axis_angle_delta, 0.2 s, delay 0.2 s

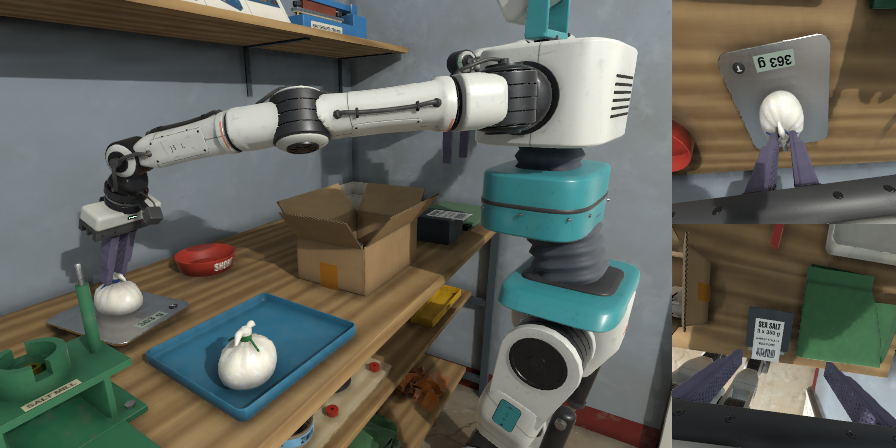R 360 -242 243, 1 0 -100, 13 -99 0, 128. L 629 643 92, 42 11 -90, -26 97 0, 17. Base. Camera -202 899 400, 65 -71 -28, -74 -67 -3

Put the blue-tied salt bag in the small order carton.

right position: 0.0 0.0 0.0
left position: -0.5 -1.2 3.2; rotation: 0.04 -0.06 -1.00 4.4; gripper: 0.0
base: 0.0 0.0 0.0
